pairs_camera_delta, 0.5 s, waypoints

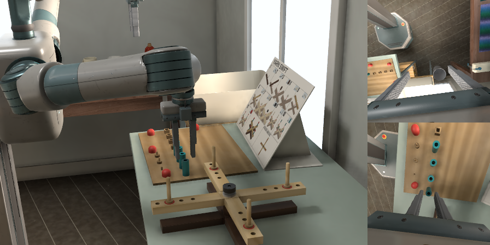R 4 95 1463, 4 94 34, 98 -10 17, 36. L -206 -384 2021, 4 94 34, -19 -33 93, 128. Base. Camera 673, -4 -94 -34

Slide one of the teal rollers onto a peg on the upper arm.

R: position x=+1 y=+33 z=+12 rotation rx=+0.0 ry=+0.0 rz=-0.1 | L: position x=+0 y=+0 z=+0 rotation rx=+0.1 ry=+0.0 rz=+0.0 | base forward=+0 left=+0 turn_left=+0.0
